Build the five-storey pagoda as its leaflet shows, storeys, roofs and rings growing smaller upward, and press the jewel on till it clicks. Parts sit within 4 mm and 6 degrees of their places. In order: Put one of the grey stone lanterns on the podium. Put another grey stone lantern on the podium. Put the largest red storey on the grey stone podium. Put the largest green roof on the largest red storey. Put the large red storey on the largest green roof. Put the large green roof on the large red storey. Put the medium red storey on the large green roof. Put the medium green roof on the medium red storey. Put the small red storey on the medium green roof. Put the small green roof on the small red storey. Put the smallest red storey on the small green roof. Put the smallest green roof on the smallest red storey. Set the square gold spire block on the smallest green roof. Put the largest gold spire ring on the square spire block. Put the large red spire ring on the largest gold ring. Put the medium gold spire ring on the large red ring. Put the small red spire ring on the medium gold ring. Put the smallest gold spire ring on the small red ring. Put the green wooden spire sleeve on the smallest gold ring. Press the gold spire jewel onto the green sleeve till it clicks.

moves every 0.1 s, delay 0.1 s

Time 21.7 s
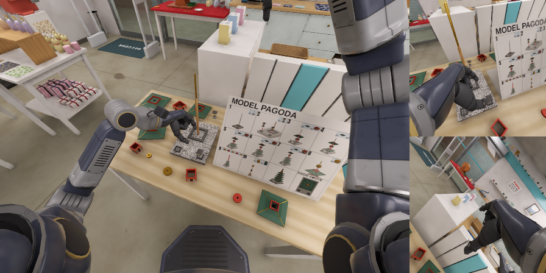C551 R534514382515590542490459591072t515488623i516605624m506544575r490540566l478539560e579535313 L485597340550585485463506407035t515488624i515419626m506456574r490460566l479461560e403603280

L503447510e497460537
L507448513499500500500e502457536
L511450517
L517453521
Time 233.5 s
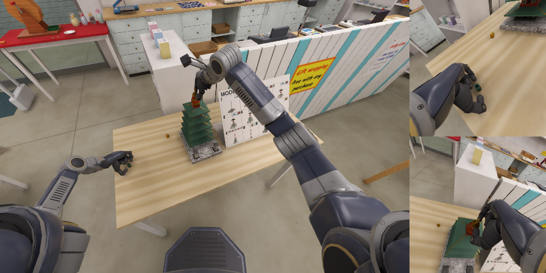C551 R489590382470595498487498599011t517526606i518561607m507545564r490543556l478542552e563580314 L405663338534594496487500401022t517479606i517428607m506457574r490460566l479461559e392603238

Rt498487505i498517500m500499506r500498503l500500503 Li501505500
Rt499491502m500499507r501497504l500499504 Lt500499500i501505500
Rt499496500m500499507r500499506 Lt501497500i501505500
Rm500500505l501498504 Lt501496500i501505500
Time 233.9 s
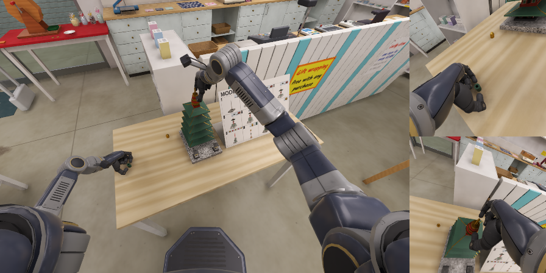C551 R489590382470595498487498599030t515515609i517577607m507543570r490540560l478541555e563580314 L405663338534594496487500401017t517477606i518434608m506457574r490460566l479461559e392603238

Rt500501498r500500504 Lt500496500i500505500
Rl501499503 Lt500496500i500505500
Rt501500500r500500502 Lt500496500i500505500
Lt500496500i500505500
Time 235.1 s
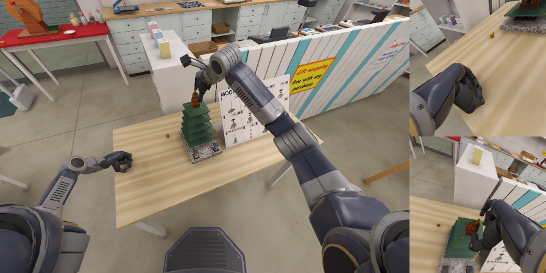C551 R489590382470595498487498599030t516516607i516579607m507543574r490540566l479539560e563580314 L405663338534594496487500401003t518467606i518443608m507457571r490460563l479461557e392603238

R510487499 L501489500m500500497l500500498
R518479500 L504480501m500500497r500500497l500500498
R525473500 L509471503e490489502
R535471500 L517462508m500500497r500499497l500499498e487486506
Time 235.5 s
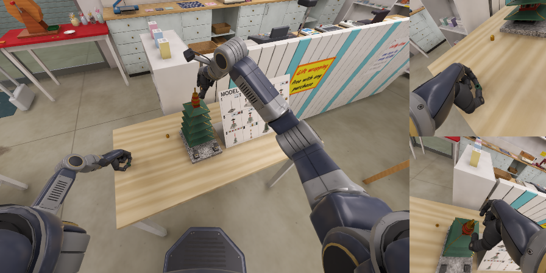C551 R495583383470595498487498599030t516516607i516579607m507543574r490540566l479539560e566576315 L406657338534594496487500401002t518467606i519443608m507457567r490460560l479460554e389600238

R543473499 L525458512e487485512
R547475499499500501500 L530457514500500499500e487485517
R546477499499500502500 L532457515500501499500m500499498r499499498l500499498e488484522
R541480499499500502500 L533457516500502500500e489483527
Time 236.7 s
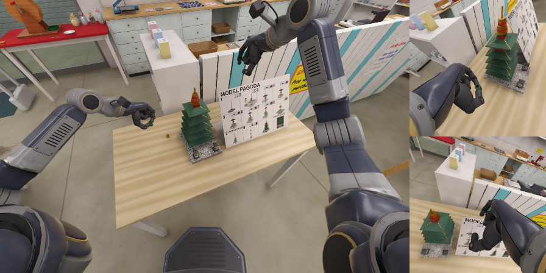C551 R530562383467594496487500599030t516516607i516579607m507543574r490540566l479539560e583568311 L446604360532594489467500406003t518467606i519443608m507455563r490457556l478458551e382574278

L540466519500510500500e520477544
L541467519500510500500e524477542
L541469520500510500500e528477540
L541471520500509500500
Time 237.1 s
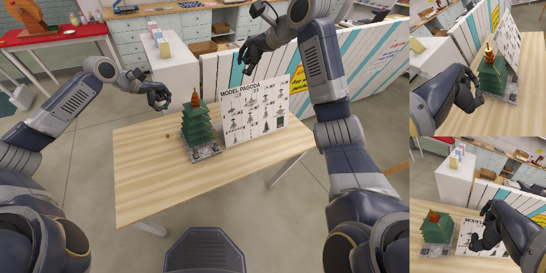C551 R530562382467594496487500599030t516516607i516579607m507543574r490540566l479539560e583568311 L464589368529594483452499412003t518467606i519443608m507455563r490457556l478458551e392563297

L540472519501508500500
L537476518501507499500
L532481515500505499500
L526487512501503500500
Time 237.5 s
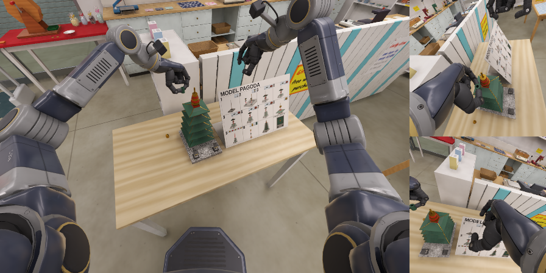C551 R530562382467594496487500599030t516516607i516579607m507543574r490540566l479539560e582568311 L481578377528594479442499419003t518467606i519443608m507455563r490457556l478458551e407556310

L519492508501502500500
L511498505
L505502502500501500500e506496503
L501503500e502497501
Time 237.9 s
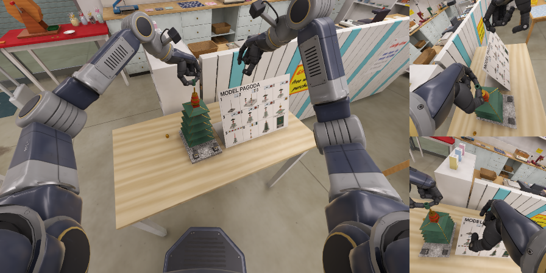C551 R530562382467594496487500599030t516516607i516579607m507543574r490540566l479539560e582568311 L488575381527594479440500420003t518467606i519443608m507455563r490457556l478458551e412554313

Le501500500
hold
L500499498
hold
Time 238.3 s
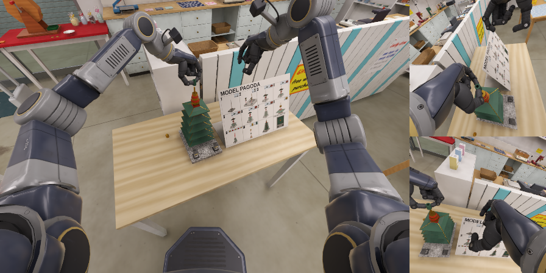C551 R530562382467594496487500599030t516516607i516579607m507543574r490540566l479539560e582568311 L488576381527594479439499421003t518467606i519443608m507455563r490457556l478458551e412553313

hold
L499500499
R499499498
hold
hold
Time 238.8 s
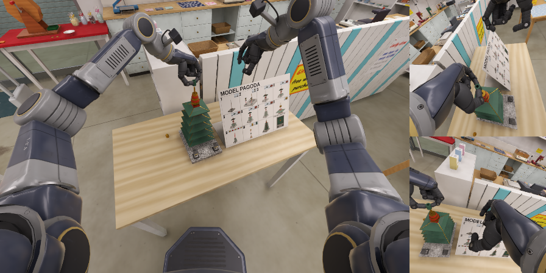C551 R530562382467594496487500599030t516516607i516579607m507543574r490540566l479539560e582568311 L488576381527594479439499421003t518467606i519443608m507455563r490457556l478458551e412553313

hold
L500500498501500500500
L500501498502500500500
L499501499503500499500
L499501499503500499500
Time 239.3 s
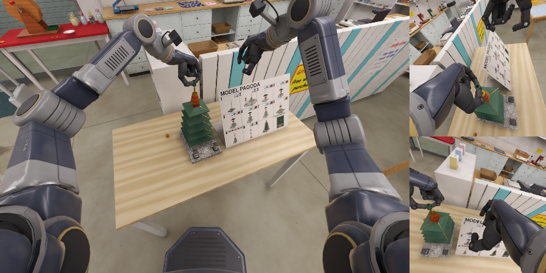C551 R530562382467594496487500599030t516516607i516579607m507543574r490540566l479539560e582568311 L488577381527594481439502421003t518467606i519443608m507455563r490457556l478458551e411554312

L499501498
L500501498502500500500
L500503499
L500505499t501495497
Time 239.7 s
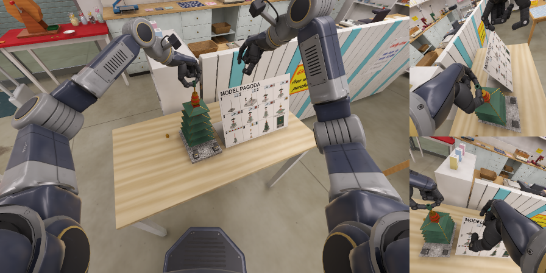C551 R530562382467594496487500599030t516516607i516579607m507543574r490540566l479539560e582568311 L488578381528595484439504421003t518467606i519443608m507455563r490457556l478458551e410555312

L500506499
L500507498
L500511498
L500515498
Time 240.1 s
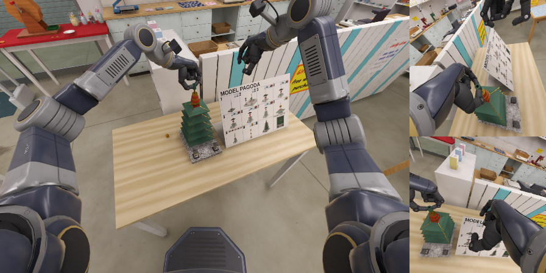C551 R530562382467594496487500599030t516516607i516579607m507543574r490540566l479539560e582568311 L488581381528595484439504421003t518467606i519443608m507455563r490457556l478458551e409558311

L500512498
L500507498
L500503498
hold
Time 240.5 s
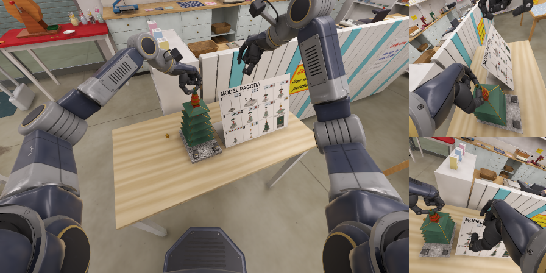C551 R530562382467594496487500599030t516516607i516579607m507543574r490540566l479539560e582568311 L488585381528595484439504421003t518467606i519442608m507455563r490457556l478458551e409560311

hold
Lt500497499i501505497
Lt500501500i500501500
Lt500502500i500499500
L500500499t500504501i499497500
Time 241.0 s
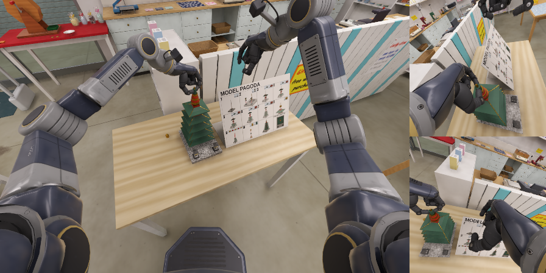C551 R530562382467594496487500599030t516516607i516579607m507543574r490540566l479539560e582568311 L488585381528595484439504421005t518468606i519442609m507455563r490457556l478458551e409560311

Lt500504500i500496499
Lt500507500i499490499m500501503r500501502l500501501
Lt498511500i498485499m500501507r500504503l500502505
Lt499509501m500502507r500501505l500501504
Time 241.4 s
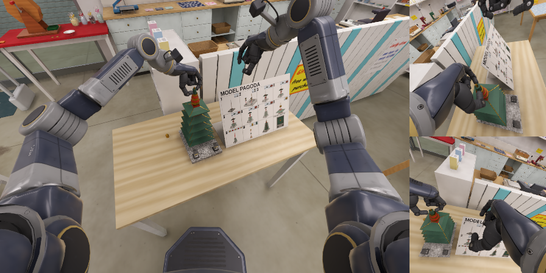C551 R530562382467594496487500599030t516516607i516579607m507543574r490540566l479539560e582568311 L488586381528595484439504421017t518476607i518432608m507456565r490458557l478460552e409560311

Lt499506500m500501507r500501503l501502504
Lm500500505r500499505l501501505
L498496500r500501505
L494490502m500499502
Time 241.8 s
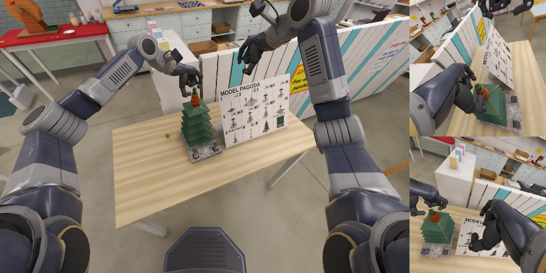C551 R530562382467594496487500599030t516516607i516579607m507543574r490540566l479539560e582568311 L487585381528595484439504421026t517481607i516425607m507457573r490459563l479461558e409560311

L491487505501499499500r500500502
L490489507r500500501
L490499510500497500500r500500501
L492513512499496500500
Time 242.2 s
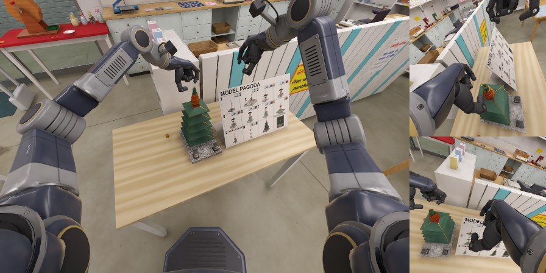C551 R530562382467594496487500599030t516516607i516579607m507543574r490540566l479539560e582568311 L483582385529595485441505419026t517481607i516425607m507456574r490460565l479461559e410559311

L491527513499493500500e501509499
L488537513500489501500
L480539510500487501500
L470536505499486500500
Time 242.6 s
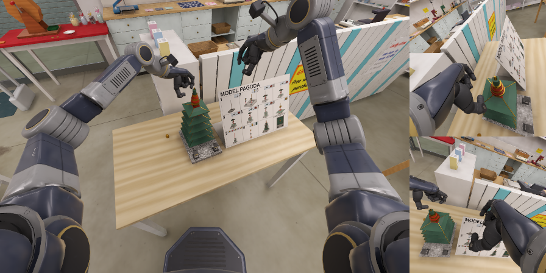C551 R530563382467594496487500599030t516516607i516579607m507543574r490540566l479539560e582568311 L477597391530595488453503412026t517481607i516425607m507456574r490460566l479461559e408565309

L462530500499484500500e479515482
L457525494499483500500e474511478
L456524491499482500500e474512475
L458528490499482500500e478515475
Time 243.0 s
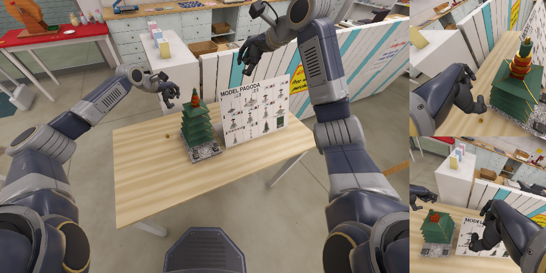C551 R530562382467594496487500599030t516516607i516579607m507543574r490540566l479539560e583568311 L460610390533594494478502403026t517481607i516425607m507456574r490460566l479461559e397571300

L464534490499483500500e483516476
L473541490499484500500e490520479
L482546491499486500500e496522483
L489548492499487500500e501523487
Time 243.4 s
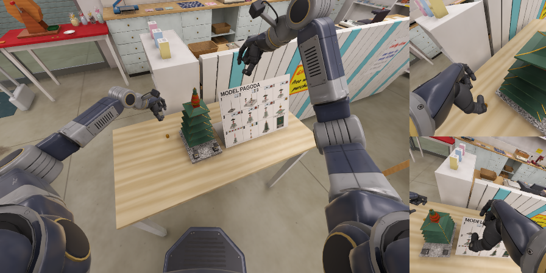C551 R530562382467594496487500599030t516516607i516579607m507543574r490540566l479539560e583568311 L447627387534594501502500400026t517481607i516425607m507456574r490460566l479461559e392580290

L493546493500490500500e505522490
L496542494500493500500e507520493
L497535496
L499528497500499500500
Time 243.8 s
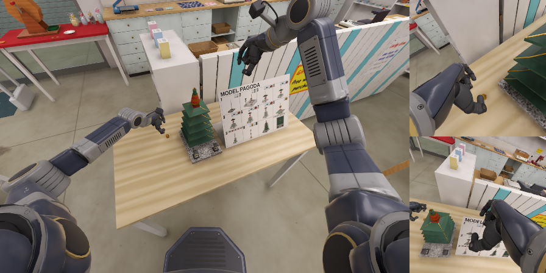C551 R530562382467594496487500599030t516516607i516579607m507543574r490540566l479539560e583568311 L444646385534594504513500401026t517481607i516425607m507456574r490460566l479461559e394589286

L500520498
L500512498
L500506498
hold
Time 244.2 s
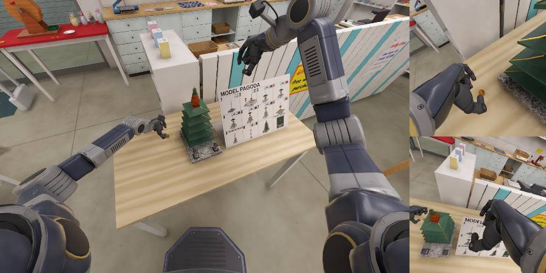C551 R530562382467594496487500599030t516516607i516579607m507543574r490540566l479539560e582568311 L444653384534594504513500401026t517481607i516425607m507456574r490460566l479461559e396592285

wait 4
L501498500
hold
hold
hold
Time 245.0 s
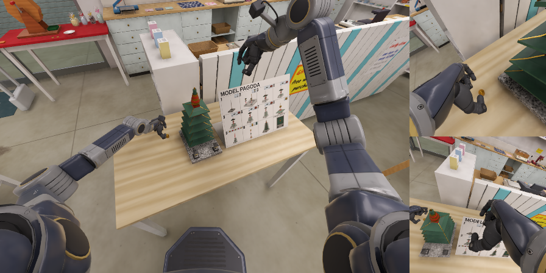C551 R530562382467594496487500599030t516516607i516579607m507543574r490540566l479539560e582568311 L444652384534594504513500401026t517481607i516425607m507456574r490460566l479461559e396592286

L500505499
L500512499
L501517498
L501518498e506504503
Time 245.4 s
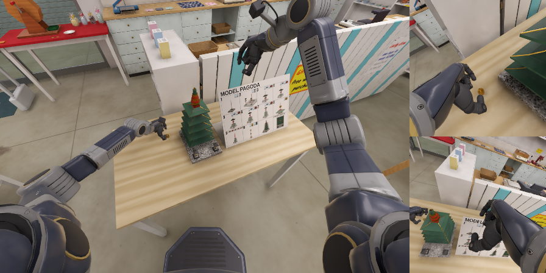C551 R530562382467594496487500599030t516516607i516579607m507543574r490540566l479539560e582568311 L444657384534594504513500401026t517481607i516425607m507456574r490460566l479461559e397594285

L501515499
L500512499
L500508499
L500504499
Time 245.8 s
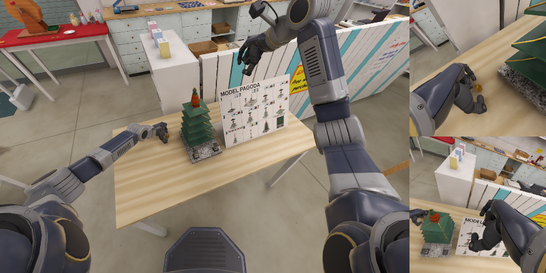C551 R530562382467594496487500599030t516516607i516579607m507543574r490540566l479539560e582568311 L444663384534594504513500401026t517481607i516425607m507456574r490460566l479461559e399595286

L500501499
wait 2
Lt501492500i501508501
Lt501488500i501512501
Li501512500
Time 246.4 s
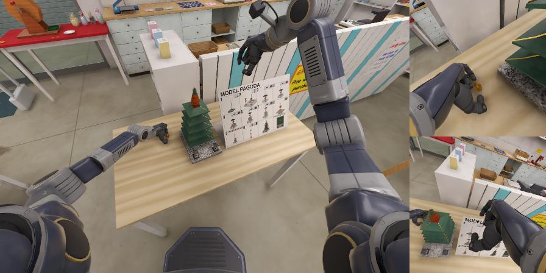C551 R530562382467594496487500599030t516516607i516579607m507543574r490540566l479539560e582568311 L444664384534594504513500401021t517478607i517428608m507456574r490460566l479461559e399595286

Li501512500
Lt500496500i501506500
Lt500496500i501505500
Lt499505499i500502498
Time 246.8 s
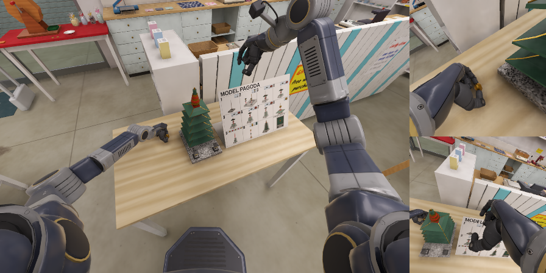C551 R530562382467594496487500599030t516516607i516579607m507543574r490540566l479539560e582568311 L444664384534594504513500401007t518470607i518440609m507456574r490460566l479461559e399595286

L501500499t500502497i501505496m500500498r500500498l500499498
Lt500498497i501508495m500500497r500500497l501500497
Lt501494497m500500497
L500496499t501492498i501508498m500500497r500500497l501499498
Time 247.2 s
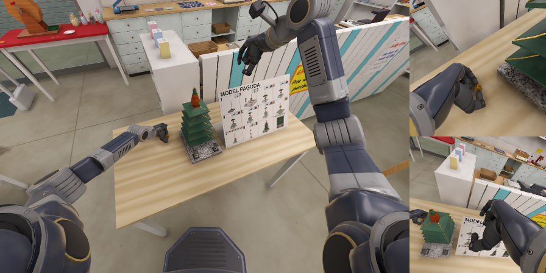C551 R530562382467594496487500599030t516516607i516579607m507543574r490540566l479539560e582568311 L444664384534594504513500401007t517471606i519442607m507456572r490460564l479461557e399596286

L500492499t501492497i502510496m500500497r500500497l500500498
L501485499t500493497m500500497l500500498
L504477497i502511494m500500497r500500497l500500498
L509467495m500500497l500499498e492489501
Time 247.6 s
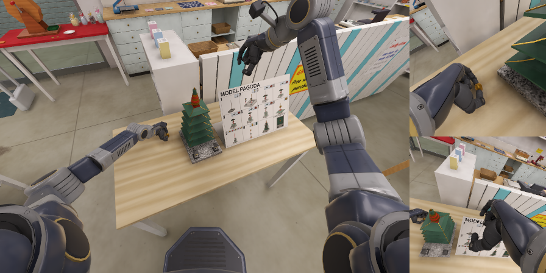C551 R530562382467594496487500599030t516516607i516579607m507543574r490540566l479539560e583568311 L445659384534594505513500401005t519469607i519441609m507456568r490460561l479461555e397594285

L517460492e492487503
L522455490m500500497r500499498l500499498e493487505
L524453490e495486507
L524453491e498484511
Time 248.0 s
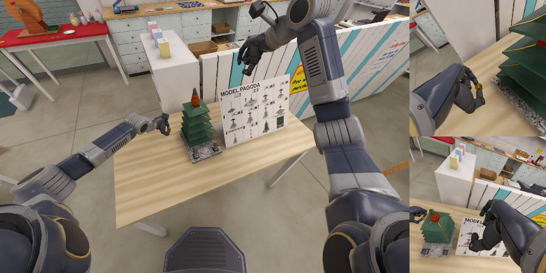C551 R530562382467594496487500599030t516516607i516579607m507543574r490540566l479539560e583568311 L452641381534594505513500401005t519469607i518441609m507456565r490459558l479459552e394588287

L524453491m500499498r499499499l500499499e500482514
L523452493e501480516
L522451496e503476519
L520450499r500499499
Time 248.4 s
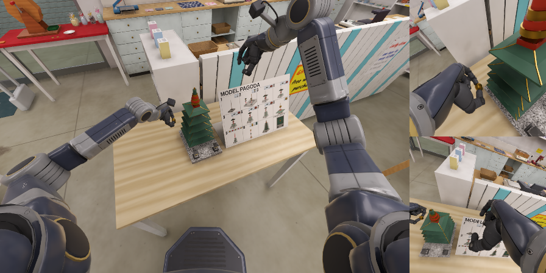C551 R530562382467594496487500599030t516516607i516579607m507543574r490540566l479539560e582568311 L462621378534594505513500401006t519468607i518441609m507455562r490458557l478458551e394579293

L518449502
L516449504e510472521
L515449507e512469521
L517450508e516471521
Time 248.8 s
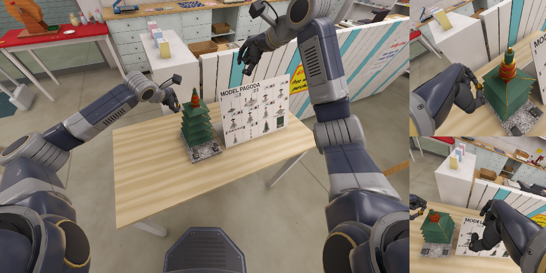C551 R530562382467594496487500599030t516516607i516579607m507543574r490540566l479539560e582568311 L470599380534594505513500401006t519468607i518441609m507455562r490458556l478458551e398567301

L520453507e518471520
L523460503e518474517
L526469499
L525480496
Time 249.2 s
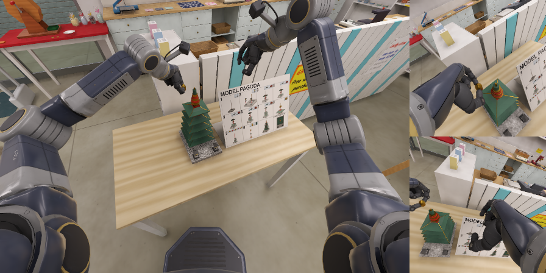C551 R530563382467594496487500599030t516516607i516579607m507543574r490540566l479539560e582568311 L479580382534594504513500401006t519468607i518441609m507455562r490458556l478458551e405556309

L522490495
L515497496
L507502497
L502504498
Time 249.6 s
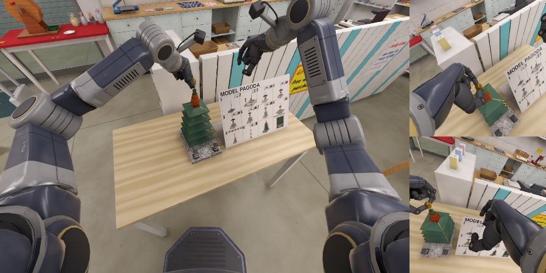C551 R530563382467594496487500599030t516516607i516579607m507543574r490540566l479539560e582568311 L487576381534594505513500401006t519468607i518441609m507455562r490458556l478458551e410555312

hold
hold
hold
L499501499500500499500
L499502499500500498500
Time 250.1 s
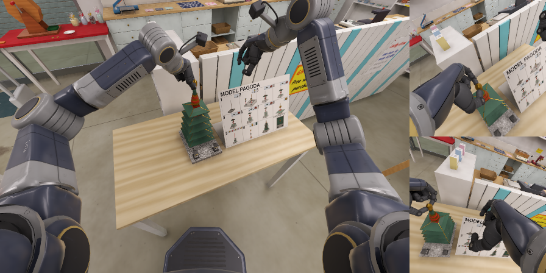C551 R530563382467594496487500599030t516516607i516579607m507543574r490540566l479539560e582569311 L488578381534594504513500401006t519468607i518441609m507455562r490458556l478458551e410556312

L499502499500500498500t498495496i502512494r500499499
L498501499500500498500
L498501499500500497500
L499501498
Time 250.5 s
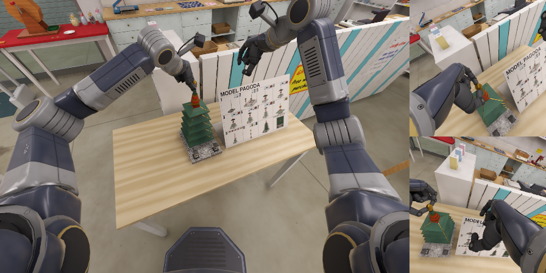C551 R530563382467594496487500599030t516516607i516579607m507543574r490540566l479539560e582568311 L487579381537593504513499401006t518468607i518441609m507455562r490457556l478458551e409557311

L500502498500500499500
L500504499500500499500
L500506499
L500506499e500501500
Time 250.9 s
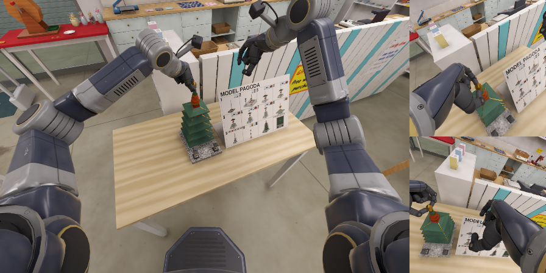C551 R530563382467594496487500599030t516516607i516579607m507543574r490540566l479539560e582569311 L487580381539592504513499401006t518468607i518441609m507455562r490457556l478458551e408559311

L499506498
L499504498
L500503498
hold
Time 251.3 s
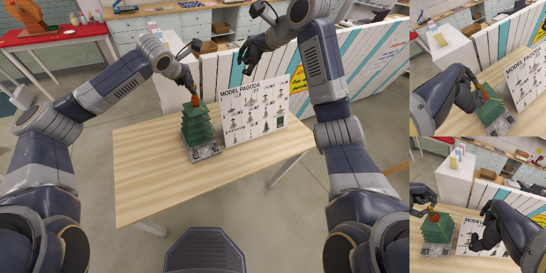C551 R530562382467594496487500599030t516516607i516579607m507543574r490540566l479539560e582568311 L487582381539592505513499401005t518468607i518441609m507455562r490457556l478458551e407559310

L500500497
L499497497
hold
hold
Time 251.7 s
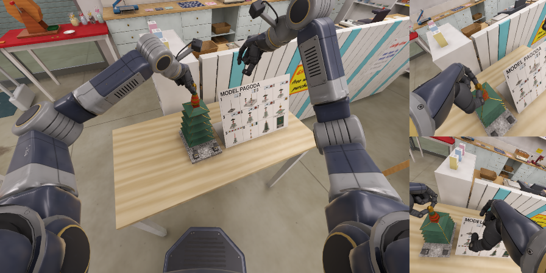C551 R530563382467594496487500599030t516516607i516579607m507543574r490540566l479539560e582568311 L487581381539592504513499401005t518468607i518441609m507455562r490457556l478458551e407559310

hold
Lt500497498i501507496
Lt501500500i500501500
Lt500502500i500499500
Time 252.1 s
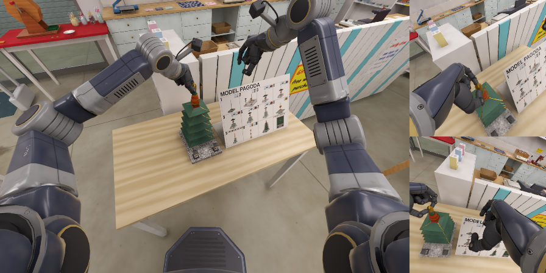C551 R530562382467594496487500599030t516516607i516579607m507543574r490540566l479539560e582568311 L487581381539592504513499401006t518468607i518440609m507455562r490457556l478458551e407559310

L500498498t500504501i500497500
Lt500504500i500497499
Lt499507500i499491498m500501503r500501502l500501501
Lt497513500i498484498m500501506r500504503l501503503
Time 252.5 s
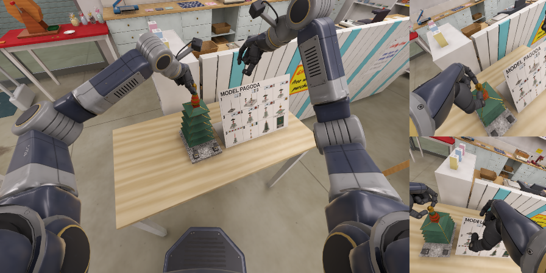C551 R530562382467594496487500599030t516516607i516579607m507543574r490540566l479539560e582568311 L487581381539592504513499401013t518473608i518436609m507455563r490457556l478458551e408559310

Lt497509499i498487499r500502506l501502505
Lt499506499m500500506r500501504l500501503
Lt501501499i500499500m499500506r500500503l500500502
L497496499r500499504l500500502
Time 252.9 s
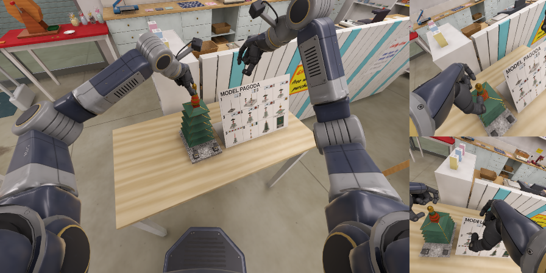C551 R530562382467594496487500599030t516516607i516579607m507543574r490540566l479539560e582568311 L487581381539592504513499401028t516483607i516423608m507456571r490460561l478461555e408559310

L493491498m500500504
L486486497
L479482497r500500502l500500502
L471484497e483494489
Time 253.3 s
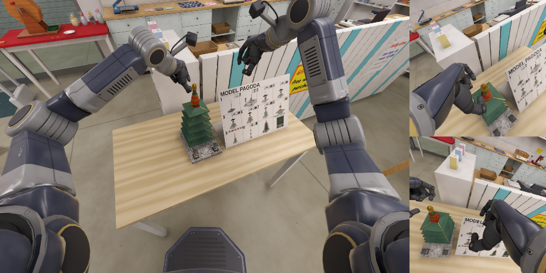C551 R530562382467594496487500599030t516516607i516579607m507543574r490540566l479539560e582568311 L481576380539592504513499401028t516483607i516423608m506456574r490459565l478461557e404557308

L462492497500500501500r500501501
L457497498500500502500l501500501
L455497499500500503500
L456496500500500503500e482501483
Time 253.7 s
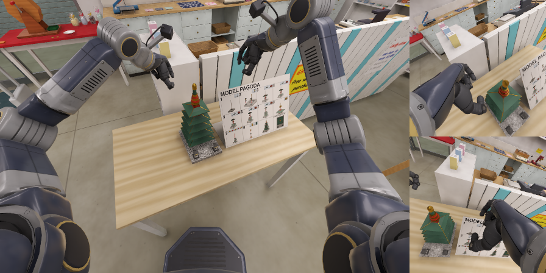C551 R530562382467594496487500599030t516516607i516579607m507543574r490540566l479539560e583568311 L463573380537593504513499401028t516483607i516423608m507456574r490460566l479461559e395558301

L461496500500500502500e485499485
L469497500e490500490
L475498499500500501500e492502491
L482498499e494500493
